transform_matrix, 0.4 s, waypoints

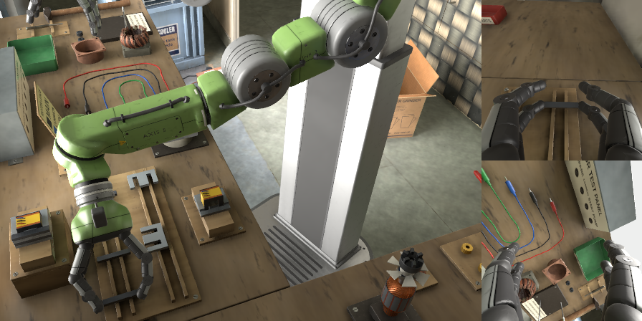R 390 -454 174, 19 -8 -98, 73 -65 20, 126, tips 18 -74 147, 18 74 147, -18 74 147, -18 -74 147. L 638 190 37, 26 73 -63, 94 -34 0, 50, tips 18 33 146, 18 -32 147, -18 -35 146, -18 35 146. Base. Camera 756 615 695, -48 -56 -68, -76 65 0
right matrix: 0.653 0.732 0.194 0.390 0.754 -0.652 -0.078 -0.454 0.069 0.197 -0.978 0.174; gripper: 0.126; thumb: 0.018 -0.074 0.147; index: 0.018 0.074 0.147; middle: -0.018 0.074 0.147; ring: -0.018 -0.074 0.147
left matrix: 0.213 0.942 0.259 0.638 0.595 -0.336 0.730 0.190 0.775 -0.001 -0.632 0.037; gripper: 0.050; thumb: 0.018 0.033 0.146; index: 0.018 -0.032 0.147; middle: -0.018 -0.035 0.146; ring: -0.018 0.035 0.146
base: 0.000 0.000 0.000

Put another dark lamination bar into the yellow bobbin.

right matrix: 0.653 0.732 0.193 0.390 0.754 -0.652 -0.078 -0.454 0.069 0.197 -0.978 0.174
left matrix: 0.213 0.942 0.259 0.602 0.595 -0.336 0.730 0.188 0.775 -0.001 -0.632 0.066; gripper: 0.052; thumb: 0.018 0.034 0.146; index: 0.018 -0.034 0.147; middle: -0.018 -0.032 0.146; ring: -0.018 0.034 0.146
